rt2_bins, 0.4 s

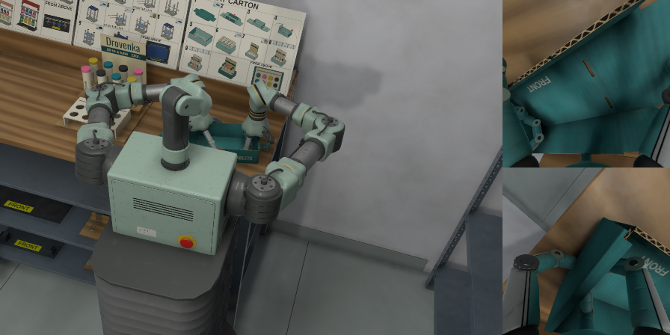R 537 -123 6, 0 -1 -100, -24 97 -1, 10, tips 0 -23 131, 7 5 125, -7 5 125. L 495 44 19, 5 -21 -98, -23 95 -21, 142, tips 0 109 127, 96 -55 128, -95 -55 129. Base. Camera -884 -283 1232, 73 8 -68, 20 -97 11

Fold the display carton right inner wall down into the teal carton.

0 129 125 128 128 128 128 248 128 130 127 125 126 130 131 126 130 128 127 128 128 128 128 0 128 128 128 127 128 128 127 128 128 128 128 128
